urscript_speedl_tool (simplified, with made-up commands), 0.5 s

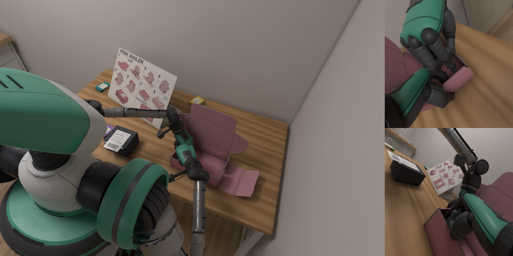R -10 864 603, -17 88 45, -31 -48 82, 0, tips 21 46 79, 18 48 125, 6 43 74, -10 40 66, -22 38 60. L -5 915 658, -20 97 12, -81 -23 53, 8, tips 15 -33 123, 23 -57 124, 6 -55 123, -11 -44 56, -22 -42 51. Base. Camera 937, 5 74 67, 100 -6 0

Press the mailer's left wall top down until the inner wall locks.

right: speedl(in_tool([0.008, 0.034, -0.054, 0.00, 0.01, -0.03]), a=5)
right: rq_move(255)
right: set_thumb([0.000, 0.000, 0.000])
right: set_index([0.000, 0.000, 0.000])
right: set_middle([0.000, 0.000, 0.000])
right: set_ring([0.000, 0.000, 0.000])
right: set_little([0.000, 0.000, 0.000])
left: speedl(in_tool([0.000, 0.000, 0.000, 0.00, 0.00, 0.00]), a=5)
left: rq_move(255)
left: set_thumb([0.000, 0.000, 0.000])
left: set_index([0.000, 0.000, 0.000])
left: set_middle([0.000, 0.000, 0.000])
left: set_ring([0.000, 0.000, 0.000])
left: set_little([0.000, 0.000, 0.000])
set_base([0.000, 0.000, 0.000])
